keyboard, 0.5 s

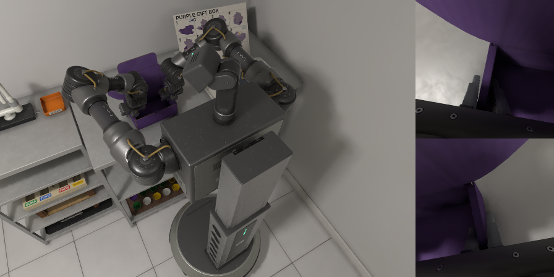R -174 1061 996, -23 90 38, 86 0 50, 9. L -358 1062 887, -36 88 31, 85 17 51, 19. Base. Camera 1091, 2 82 57, 100 -3 0

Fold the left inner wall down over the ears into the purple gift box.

R> a3 r23 w2 q1 z27 L> r8 l1 z15
